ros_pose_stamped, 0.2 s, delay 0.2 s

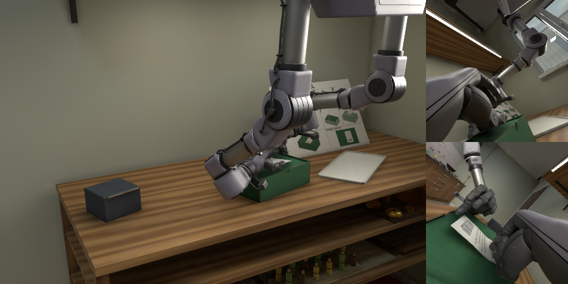R 346 -17 86, 13 58 -80, 5 81 59, 0, tips 21 44 80, 21 49 125, 5 44 74, -11 40 66, -27 37 59. L 249 6 113, -3 -94 -34, -16 34 -92, 21, tips 15 -28 124, 22 -65 126, 5 -65 125, -11 -40 66, -27 -38 60. Base. Camera -578 1000 525, 73 -63 -27, -66 -75 -3
right_pose: {position: {x: 0.3461, y: -0.0167, z: 0.0863}, orientation: {x: 0.045, y: 0.949, z: 0.308, w: 0.056}}
right_gripper: {position: 0.0000}
right_thumb: {thumb_x: 0.0211, thumb_y: 0.0439, thumb_z: 0.0804}
right_index: {index_x: 0.0205, index_y: 0.0488, index_z: 0.1251}
right_middle: {middle_x: 0.0050, middle_y: 0.0438, middle_z: 0.0744}
right_ring: {ring_x: -0.0113, ring_y: 0.0402, ring_z: 0.0660}
right_little: {little_x: -0.0270, little_y: 0.0374, little_z: 0.0594}
left_pose: {position: {x: 0.2492, y: 0.0063, z: 0.1125}, orientation: {x: 0.057, y: -0.817, z: 0.570, w: 0.061}}
left_gripper: {position: 0.0214}
left_thumb: {thumb_x: 0.0151, thumb_y: -0.0283, thumb_z: 0.1241}
left_index: {index_x: 0.0220, index_y: -0.0648, index_z: 0.1255}
left_middle: {middle_x: 0.0050, middle_y: -0.0646, middle_z: 0.1253}
left_ring: {ring_x: -0.0113, ring_y: -0.0401, ring_z: 0.0658}
left_little: {little_x: -0.0271, little_y: -0.0378, little_z: 0.0596}
base: {forward: 0.0000, left: 0.0000, turn_left: 0.000}

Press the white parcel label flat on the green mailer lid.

right_pose: {position: {x: 0.3458, y: -0.0160, z: 0.0824}, orientation: {x: 0.045, y: 0.949, z: 0.306, w: 0.056}}
right_thumb: {thumb_x: 0.0217, thumb_y: 0.0443, thumb_z: 0.0803}
right_index: {index_x: 0.0205, index_y: 0.0449, index_z: 0.1232}
right_middle: {middle_x: 0.0050, middle_y: 0.0437, middle_z: 0.0740}
right_ring: {ring_x: -0.0111, ring_y: 0.0395, ring_z: 0.0668}
right_little: {little_x: -0.0269, little_y: 0.0374, little_z: 0.0593}
left_pose: {position: {x: 0.2390, y: 0.0530, z: 0.1279}, orientation: {x: 0.057, y: -0.817, z: 0.571, w: 0.061}}
left_gripper: {position: 0.0216}
left_thumb: {thumb_x: 0.0150, thumb_y: -0.0278, thumb_z: 0.1242}
left_index: {index_x: 0.0223, index_y: -0.0646, index_z: 0.1257}
left_middle: {middle_x: 0.0050, middle_y: -0.0648, middle_z: 0.1254}
left_ring: {ring_x: -0.0115, ring_y: -0.0403, ring_z: 0.0658}
base: {forward: 0.0000, left: 0.0001, turn_left: 0.000}
